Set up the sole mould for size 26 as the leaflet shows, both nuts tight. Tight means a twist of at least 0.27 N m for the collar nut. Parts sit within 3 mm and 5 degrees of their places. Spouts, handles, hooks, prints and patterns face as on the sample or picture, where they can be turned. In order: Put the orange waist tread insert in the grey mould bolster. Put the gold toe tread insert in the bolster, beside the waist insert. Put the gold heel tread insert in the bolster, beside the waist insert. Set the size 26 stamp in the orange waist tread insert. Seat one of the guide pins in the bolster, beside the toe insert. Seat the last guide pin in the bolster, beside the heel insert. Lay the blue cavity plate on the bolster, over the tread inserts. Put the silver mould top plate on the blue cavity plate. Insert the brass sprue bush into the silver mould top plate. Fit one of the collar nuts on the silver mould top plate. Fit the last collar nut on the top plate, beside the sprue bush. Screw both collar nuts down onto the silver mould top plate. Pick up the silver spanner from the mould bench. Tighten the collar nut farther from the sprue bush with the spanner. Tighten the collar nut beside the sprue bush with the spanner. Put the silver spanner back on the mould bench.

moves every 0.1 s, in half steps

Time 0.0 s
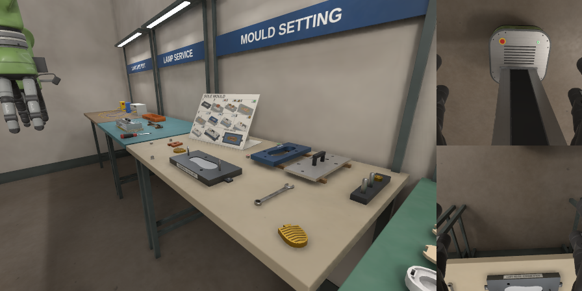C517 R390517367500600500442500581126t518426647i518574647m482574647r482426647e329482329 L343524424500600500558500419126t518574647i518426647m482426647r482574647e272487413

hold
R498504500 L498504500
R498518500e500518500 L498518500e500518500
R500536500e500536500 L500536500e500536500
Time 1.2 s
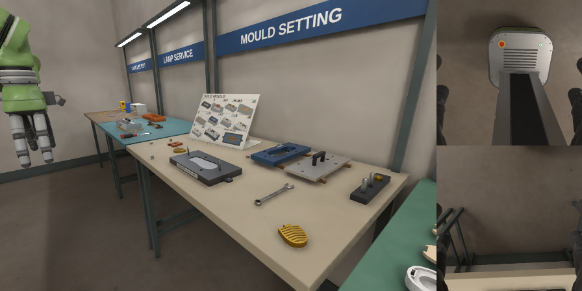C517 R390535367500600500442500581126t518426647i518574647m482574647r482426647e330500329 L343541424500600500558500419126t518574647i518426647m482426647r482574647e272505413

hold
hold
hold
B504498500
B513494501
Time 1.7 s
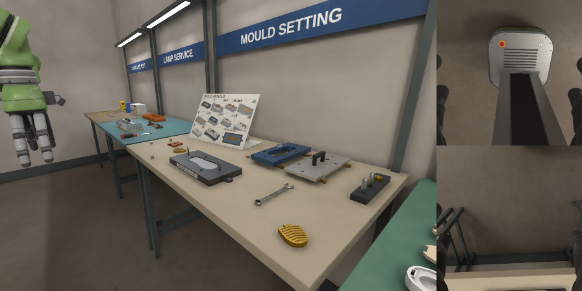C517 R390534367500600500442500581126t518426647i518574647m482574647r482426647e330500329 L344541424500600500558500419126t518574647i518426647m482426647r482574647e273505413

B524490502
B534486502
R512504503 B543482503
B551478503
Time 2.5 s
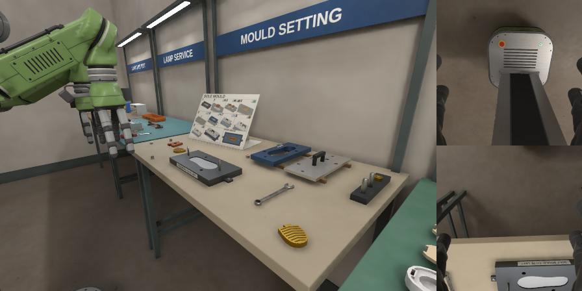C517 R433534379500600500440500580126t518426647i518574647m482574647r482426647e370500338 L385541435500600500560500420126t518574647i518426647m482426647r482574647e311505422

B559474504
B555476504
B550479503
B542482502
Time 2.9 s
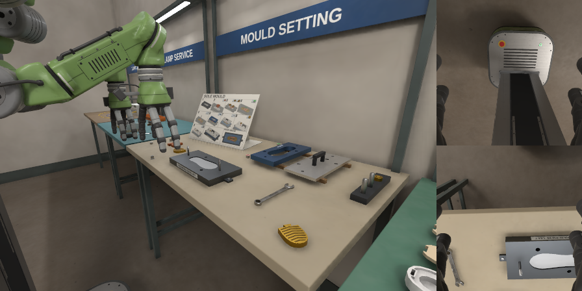C517 R457535385499600500440500580126t518426647i518574647m482574647r482426647e395500344 L409542441499600500560500420126t518574647i518426647m482426647r482574647e335505427

B534486502
B524490502
B514494501
hold
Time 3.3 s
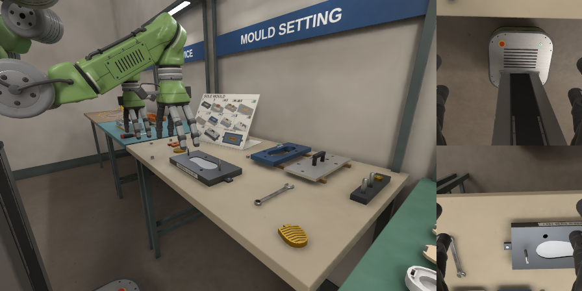C517 R466535388499600500439500579126t518426647i518574647m482574647r482426647e406500347 L418541444500600500561500420126t518574647i518426647m482426647r482574647e346505430

hold
hold
hold
hold
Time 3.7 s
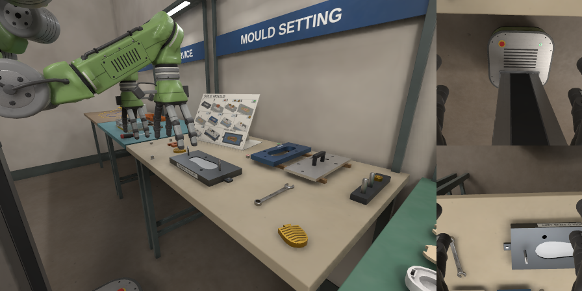C517 R465534388500600500439500579126t518426647i518574647m482574647r482426647e406500347 L417541443500600500561500421126t518574647i518426647m482426647r482574647e346505430

R504502502
hold
hold
hold
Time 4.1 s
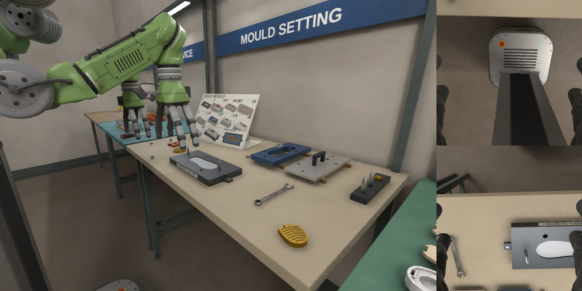C517 R466535388500600500439500579126t518426647i518574647m482574647r482426647e407500348 L418541443500600500561500421126t518574647i518426647m482426647r482574647e347505430

L500504518500488500500
L506512542500476500500
L512518565500464500500
L516522581500456500500e533508505
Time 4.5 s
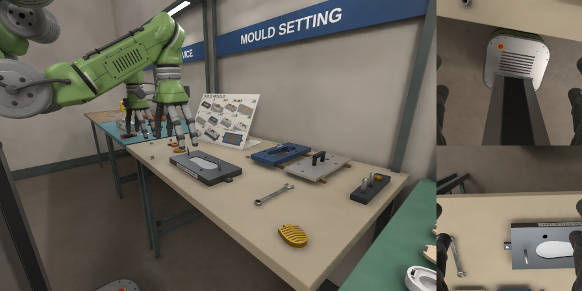C517 R466534388500600500439500579126t518426647i518574647m482574647r482426647e407500347 L419544453500600500575500433126t518574647i518426647m482426647r482574647e350507430

L517526599502446500500e539504512
L518532611502438500500e548506524
L519534619502432500500e558514535
L521532621502432498500t500497500i500503500m500503500r500497500
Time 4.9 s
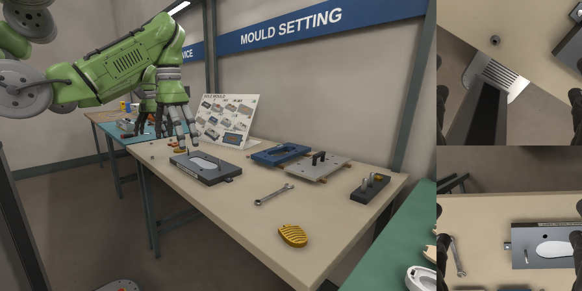C517 R466535388500600500439500579126t518426647i518574647m482574647r482426647e407500347 L423551476499600499596501473126t518574647i518426647m482426647r482574647e360508435

L522532623502432498500t500492500i500509500m500509500r500491500
L522532623504430500500t500488500i500512500m500512500r500488500
L522534623504430500500t500490500i500511500m500511500r500489500
L521532621504432500500t500492500i500511500m500511500r500489500
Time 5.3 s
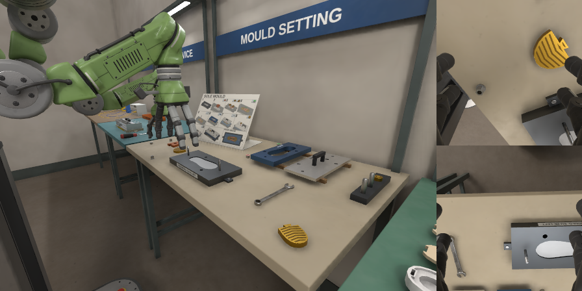C517 R466535388500600500439500579126t518426647i518574647m482574647r482426647e407500347 L428558501499600499598501522105t518561647i518440647m482440647r482560647e373512448

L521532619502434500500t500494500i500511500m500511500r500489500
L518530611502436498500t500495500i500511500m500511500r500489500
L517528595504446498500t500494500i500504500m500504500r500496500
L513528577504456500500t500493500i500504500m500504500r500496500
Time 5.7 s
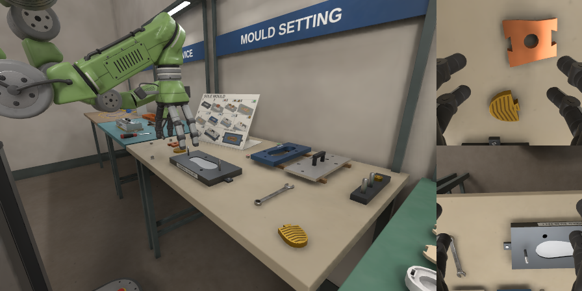C517 R466535388500600500439500579126t518426647i518574647m482574647r482426647e406500347 L432565523499600499581501559087t518553647i518450647m482450647r482550647e382512464

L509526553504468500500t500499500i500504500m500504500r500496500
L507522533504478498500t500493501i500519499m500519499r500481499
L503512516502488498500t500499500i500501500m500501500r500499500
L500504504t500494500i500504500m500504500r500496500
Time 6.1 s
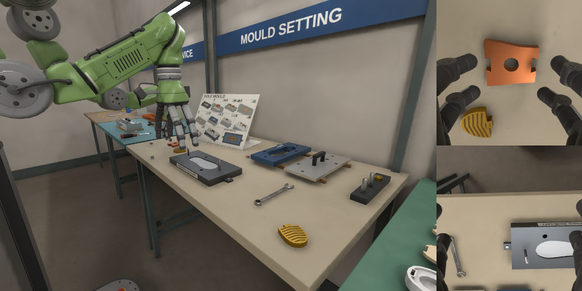C517 R466534388500600500439500579126t518426647i518574647m482574647r482426647e406500347 L433569530500600499571501570073t518548647i518459647m482459647r482541647e385511470

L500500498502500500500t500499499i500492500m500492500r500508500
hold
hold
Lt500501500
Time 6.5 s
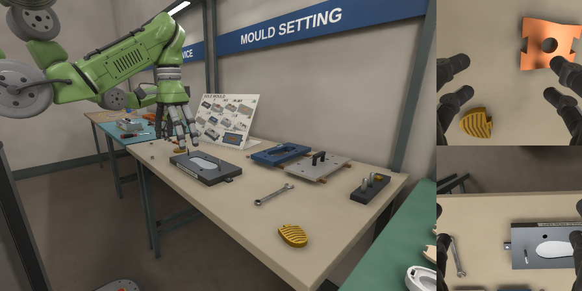C517 R466534388500600500439500579126t518426647i518574647m482574647r482426647e406500347 L434569530500600500571500570077t518547647i518454647m482454647r482547647e385511470

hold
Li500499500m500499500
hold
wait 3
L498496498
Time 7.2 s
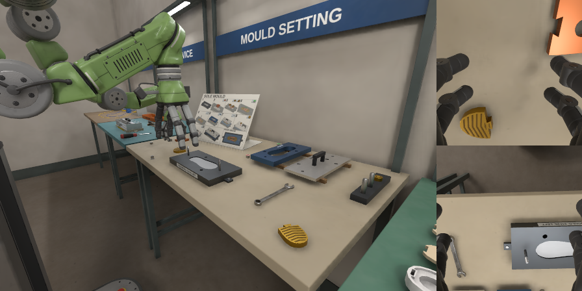C517 R466535388500600500439500579126t518426647i518574647m482574647r482426647e406500347 L434569530500600500571500570079t518548647i518453647m482453647r482547647e385511470

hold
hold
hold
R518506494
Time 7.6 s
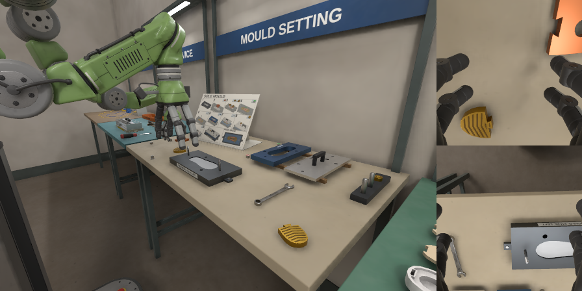C517 R466535388500600500439500579126t518426647i518574647m482574647r482426647e406500347 L433569530500600500571500570079t518548647i518453647m482453647r482547647e385511470

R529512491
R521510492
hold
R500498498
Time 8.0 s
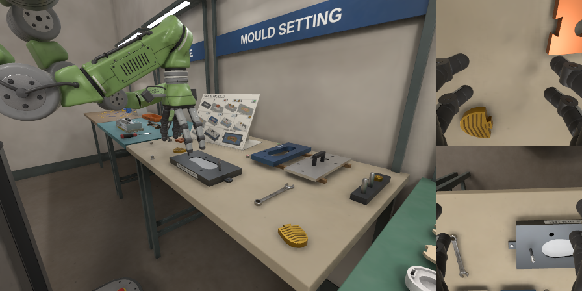C517 R470536387500600500439500579126t518426647i518574647m482574647r482426647e409501349 L434569530500600500571500570079t518548647i518453647m482453647r482547647e385511470

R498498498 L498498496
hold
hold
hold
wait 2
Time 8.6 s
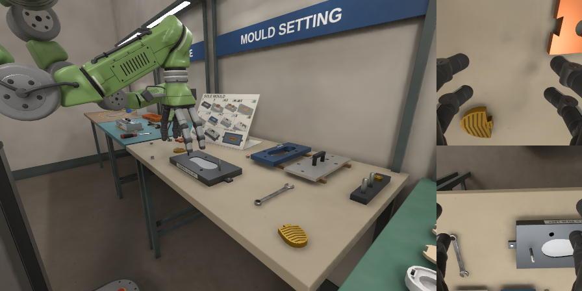C517 R470536387500600500439500579126t518426647i518574647m482574647r482426647e409501349 L434569530500600500572500570079t518548647i518453647m482453647r482547647e385511469

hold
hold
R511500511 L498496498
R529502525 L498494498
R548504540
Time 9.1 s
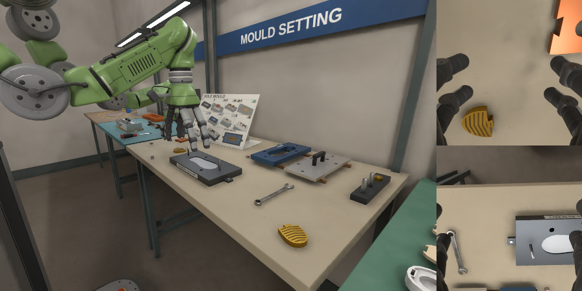C517 R474537391500600500439500579126t518426647i518574647m482574647r482426647e412501351 L433568530500600500571500570079t518548647i518453647m482453647r482547647e385511469

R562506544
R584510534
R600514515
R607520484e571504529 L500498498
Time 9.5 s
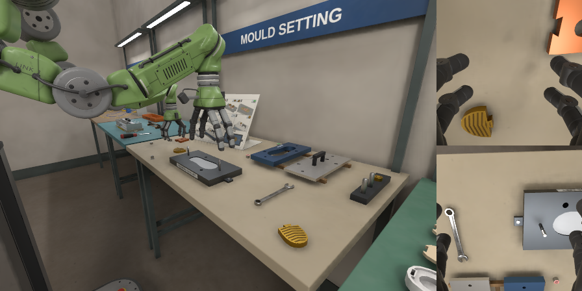C517 R492539397499600500439500579126t518426647i518574647m482574647r482426647e427502360 L433568530500600500571500570079t518548647i518453647m482453647r482547647e385511469

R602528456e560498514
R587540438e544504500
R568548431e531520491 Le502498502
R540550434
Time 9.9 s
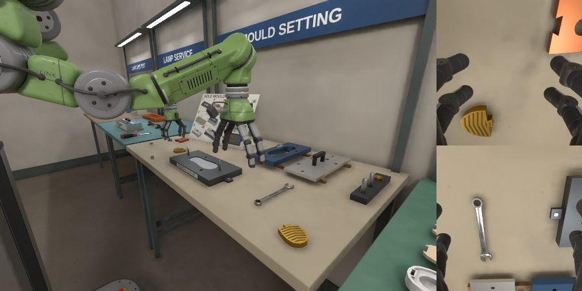C517 R509548385499600500439499579126t518426647i518574647m482574647r482426647e438503361 L434568530500600500572500570079t518548647i518453647m482453647r482547647e385511469

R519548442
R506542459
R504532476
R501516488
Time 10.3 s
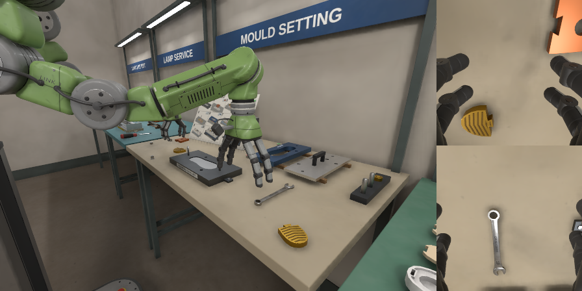C517 R511556377499600500439499579126t518426647i518574647m482574647r482426647e437508359 L434568530500600500571500570079t518548647i518453647m482453647r482547647e385511469

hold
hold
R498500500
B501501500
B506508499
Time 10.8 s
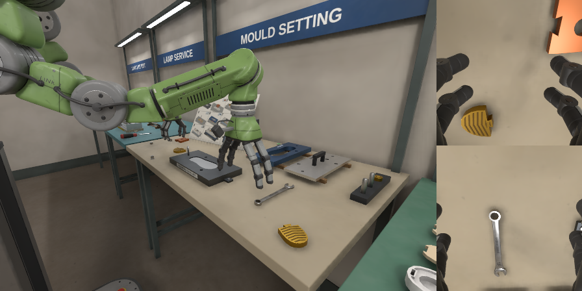C517 R511556377500600500439500579126t518426647i518574647m482574647r482426647e437508359 L434568530500600500571500570079t518548647i518453647m482453647r482547647e385511470

B514519499
B521529498
B522530498
B516521498
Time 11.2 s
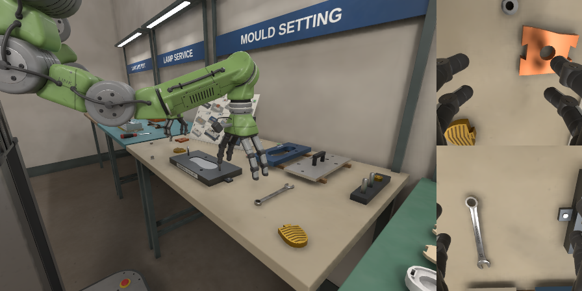C517 R510556391500600500440500580126t518426647i518574647m482574647r482426647e437508371 L434569544500600500572500570079t518548647i518453647m482453647r482547647e386511482

hold
hold
hold
hold
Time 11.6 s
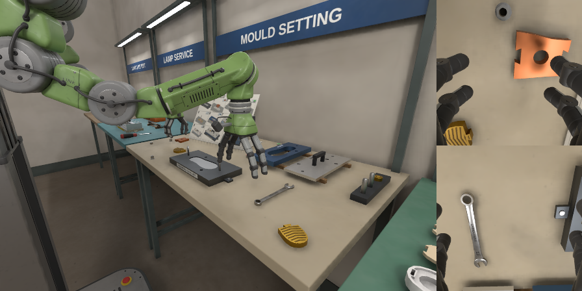C517 R510556390500600501440499580126t518426647i518574647m482574647r482426647e436508373 L434567543500600501572499569079t518548647i518453647m482453647r482547647e385511483

hold
hold
hold
hold
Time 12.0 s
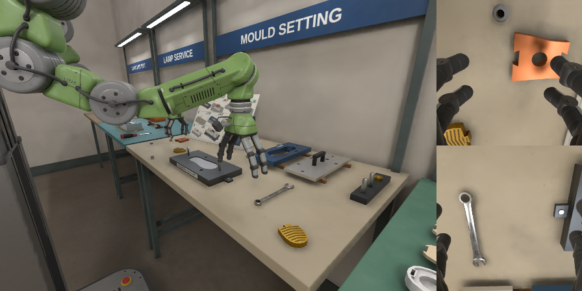C517 R511557392500600500440500580126t518426647i518574647m482574647r482426647e437508373 L435569545500600500572500569079t518548647i518453647m482453647r482547647e386511484

hold
hold
L511492511
L523492532500502500500
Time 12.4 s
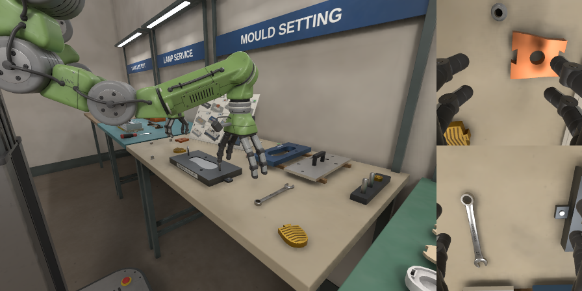C517 R510556390500600500440500580126t518426647i518574647m482574647r482426647e437508373 L436567546500600500572500569079t518548647i518453647m482453647r482547647e387510485

L528496540500504500500
L521502532
L512502517
hold
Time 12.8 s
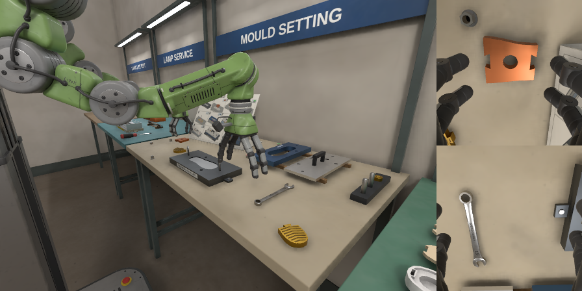C517 R511557391500600500440500580126t518426647i518574647m482574647r482426647e437508373 L440568552499600500573500568079t518548647i518453647m482453647r482547647e391505491

hold
hold
L498512502
L497526506500500498500
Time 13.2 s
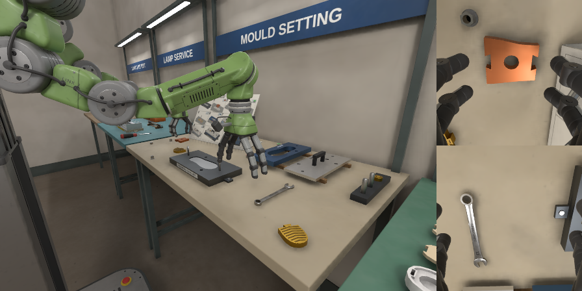C517 R510556391500600500440500580126t518426647i518574647m482574647r482426647e437508373 L440570551500600500573500568079t518548647i518453647m482453647r482547647e391505491

L496538504
L498540502
L498534498
R498498498 L498524498
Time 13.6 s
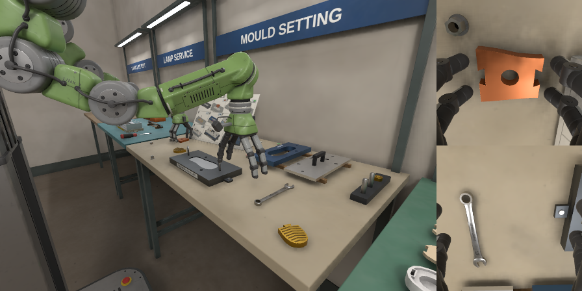C517 R510556391500600500440500580126t518426647i518574647m482574647r482426647e437508373 L440577552500600500573500568079t518548647i518453647m482453647r482547647e391507492

hold
L498504498
hold
hold
L498500498
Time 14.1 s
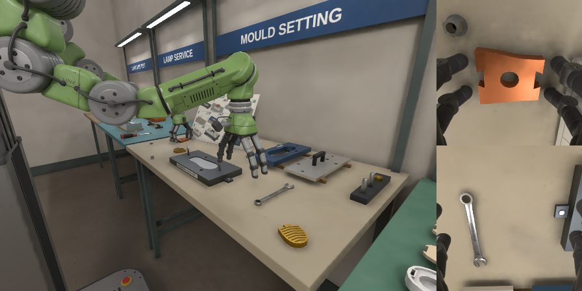C517 R510556391500600500440500580126t518426647i518574647m482574647r482426647e437508373 L440578552500600500573500568079t518548647i518452647m482452647r482547647e392507492

L498498498t500497500i500503500m500503500r500497500
Lt500492500i500509500m500508500r500492500
Lt500488500i500512500m500512500r500488500
Lt500497500i500505500m500505500r500495500
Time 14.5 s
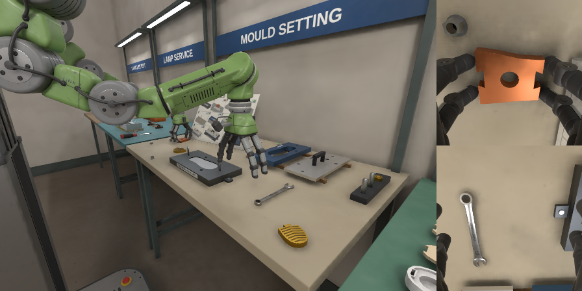C517 R510556391500600500440500580126t518426647i518574647m482574647r482426647e437508373 L440578552500600500573500568063t518539647i518460647m482460647r482539647e391507492

Lt500489498i500518497m500518497r500482497
Lt500479495i500532492m500532492r500468492
Lt500472492i500540487m500540487r500459486
Lt500474493i500538488m500538488r500461487
Lt500476494i500535490m500535490r500464489
Lt500478495i500533491m500533491r500466490
Lt500479495i500531492m500531492r500468491
Lt500480496i500530493r500469492
Lt500481496m500530493r500470492
Li500529493m500529493
Lr500471492
L498496500
hold
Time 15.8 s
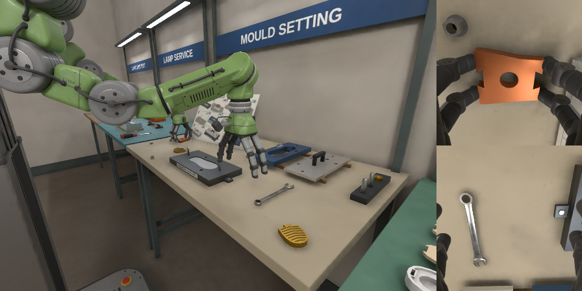C517 R510556391500600500440500580126t518426647i518574647m482574647r482426647e437508373 L440578552500600500573500568059t518537646i518462646m482462646r482537646e391507492

hold
hold
L498482498
L500464496
L503446488502496500500
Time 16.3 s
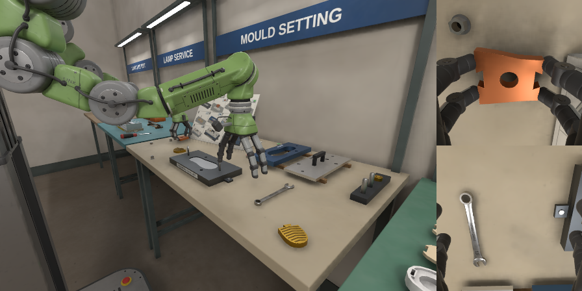C517 R510556391500600500440500580126t518426647i518574647m482574647r482426647e437508373 L440574552501600500573499568059t518537646i518462646m482462646r482537646e391507492

L507436471500490500500
L518442440500478500500
L532456411500466500500
L540474388498458500500
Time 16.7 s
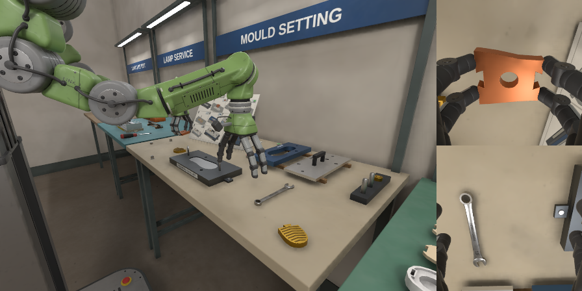C517 R510556391500600500440500580126t518426647i518574647m482574647r482426647e437508373 L444564539501600501560498580059t518537646i518462646m482462646r482537646e390509484

L543480381498454500500
L543484377498454500500
L543486377498454500500
L543486377498452500500
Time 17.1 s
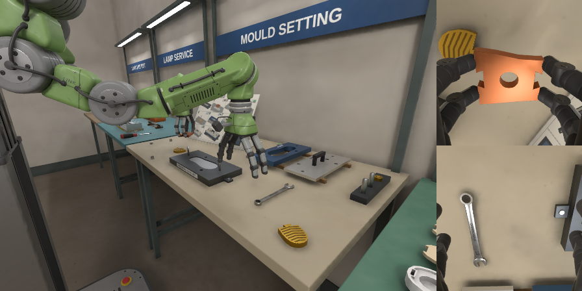C517 R510556391500600500440500580126t518426647i518574647m482574647r482426647e437508373 L453561514501600501530499595059t518537646i518462646m482462646r482537646e390513472

L543486377498452500500
L543486377498454500500
L543486377498454500500
L541488380498454500500
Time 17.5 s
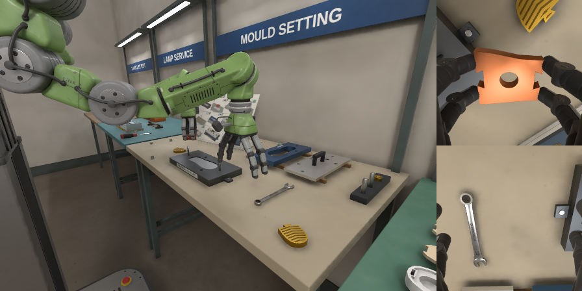C517 R510556391500600500440500580126t518426647i518574647m482574647r482426647e437508373 L462558489500600501497499600059t518537646i518462646m482462646r482537646e392515462

L541490380498454500500
L541492380498454500500
L541494382500454500500
L539498384500454498500
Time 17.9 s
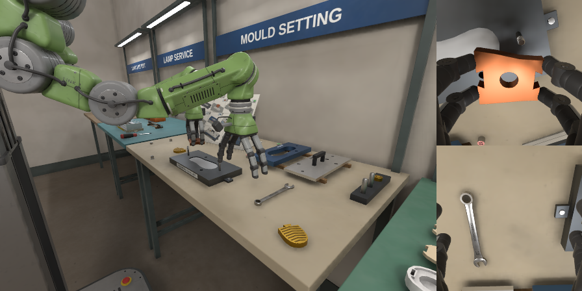C517 R511556391500600500440500580126t518426647i518574647m482574647r482426647e437508373 L471557464499600502465498594059t518537646i518462646m482462646r482537646e397516454

L538500390498456498500
L531506407498464498500
L525512425498472498500
L514522453498480498500
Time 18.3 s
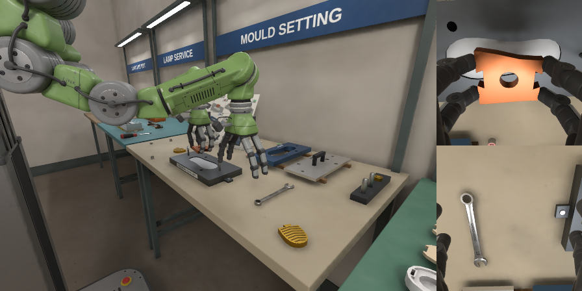C517 R511557391500600500440500580126t518426647i518574647m482574647r482426647e437508373 L478560445499600501443499582059t518537646i518462646m482462646r482537646e402516446

L506526475
L501518492498496500500
hold
hold
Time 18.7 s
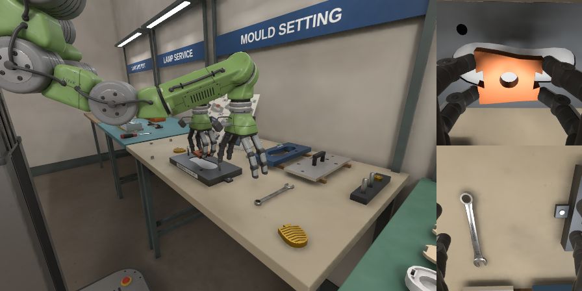C517 R511556391500600500440500580126t518426647i518574647m482574647r482426647e437508373 L478563443499600500440499580059t518537646i518462646m482462646r482537646e403516445

L496498502500500498500
hold
hold
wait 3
L496496502
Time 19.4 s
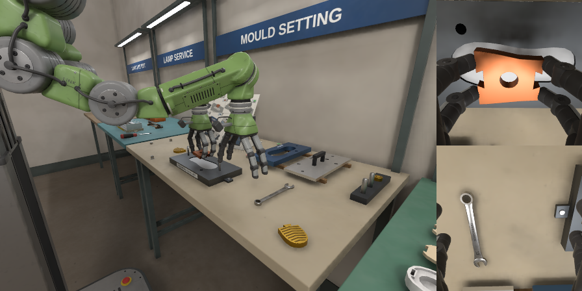C517 R511557391500600500440500580126t518426647i518574647m482574647r482426647e437508373 L478564444500600500440499580059t518537646i518462646m482462646r482537646e403517445

hold
hold
hold
L498512502500498500500
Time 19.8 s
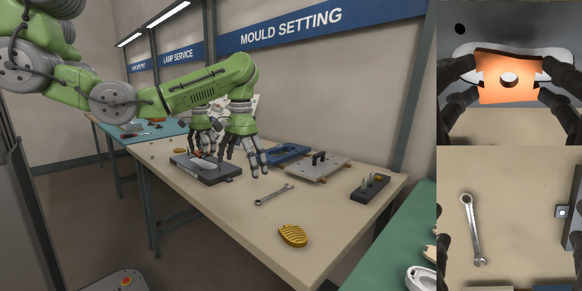C517 R511557391500600500440500580126t518426647i518574647m482574647r482426647e437508373 L478564444500600500440499580059t518537646i518462646m482462646r482537646e403517445

L500526504502496500500
L499534506
L498528504
L496516502
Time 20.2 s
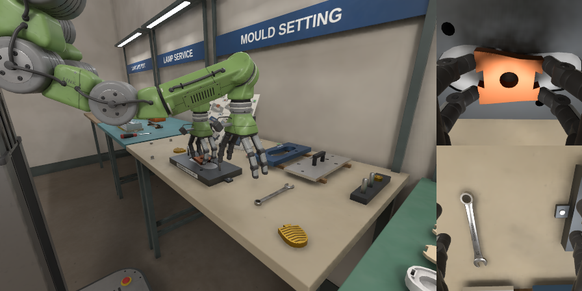C517 R511557391500600500440500580126t518426647i518574647m482574647r482426647e437508373 L479571445499600501439498579059t518537646i518462646m482462646r482537646e402518445

L498502500
hold
hold
L498504500500498498500
L498512500
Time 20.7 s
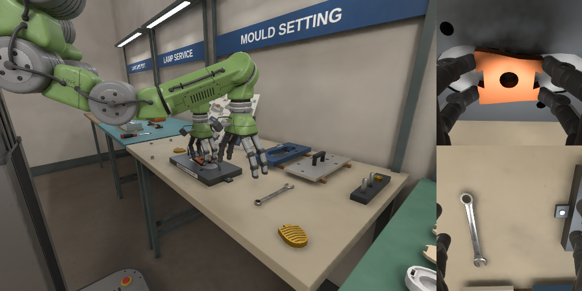C517 R511557391500600500440500580126t518426647i518574647m482574647r482426647e437508373 L479572445500600501438499579059t518537646i518462646m482462646r482537646e402518445

hold
L498500498500500498500
hold
hold
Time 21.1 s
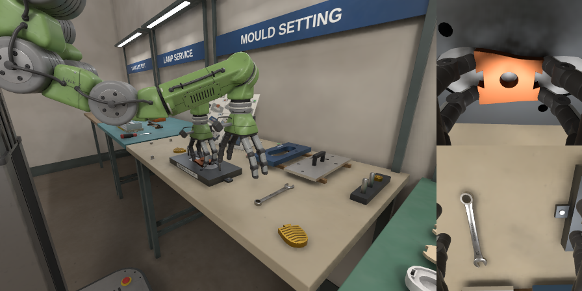C517 R511557391500600500440500580126t518426647i518574647m482574647r482426647e437508373 L479573445501600501438500579059t518537646i518462646m482462646r482537646e401519445

L496500500t500486498i500522496m500522496r500478495
Lt500495499i500508499m500508499r500492499
Lt500501500i500499500m500499500r500501500
Lt500501500i500499500m500499500r500501500
Lt500501500i500498500m500498500r500501500
L498500500t500502500i500498500m500498500r500502500
Lt500504500i500496500m500496500r500504500
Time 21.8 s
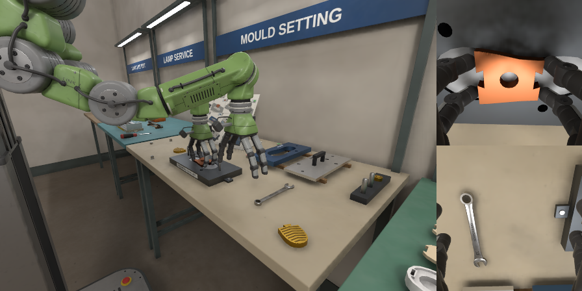C517 R511557391500600500440500580126t518426647i518574647m482574647r482426647e437508373 L479573445501600501438500579064t518540646i518460646m482459646r482540646e401519446

Lt500505500i500495500m500496500r500504500
Lt500503500i500495501
Li500495501
hold
hold
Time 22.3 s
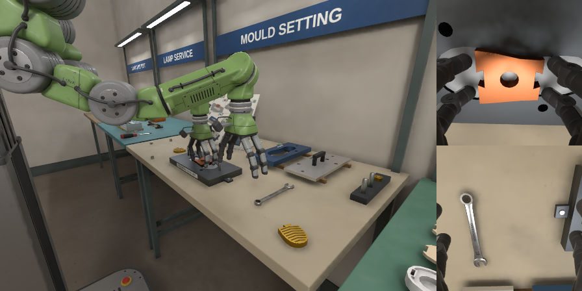C517 R510556391500600500440500580126t518426647i518574647m482574647r482426647e437508373 L479573445501600501438500579073t518544646i518456646m482456646r482544646e401519446

R501496486 L498478500t500501500i500496500m500499500r500502500
R505494469 L496454502500504500500i500495500
R508492457 L487436515500524500500i500499500r500501500
R508492455 L475436530500546500500i500502500
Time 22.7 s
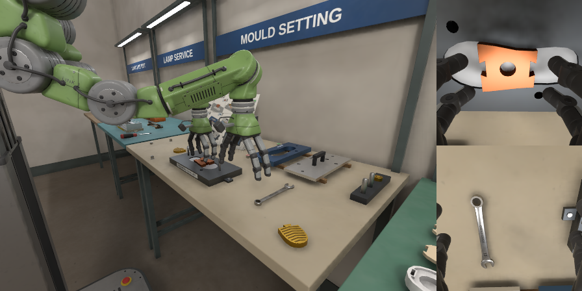C517 R512556386500600500440499580126t518426647i518574647m482574647r482426647e437508372 L478565446501600501443500582077t518545646i518452647m482455646r482545646e401518446

R507496463 L466452545500570500500
R504504474 L459472554500586502500
L455488560500594502500
L455496560500596502500
